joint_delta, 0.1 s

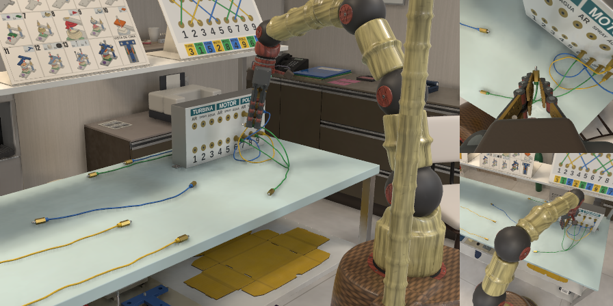R joints 20 16 15 77 8 67 -57, 651 -188 977, 13 9 -99, 56 -83 -1, 13. Torso joints 26. Base. Camera -499 1280 1467, 62 -73 -30, -76 -65 0

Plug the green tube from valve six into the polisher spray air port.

R531541480445492520575487
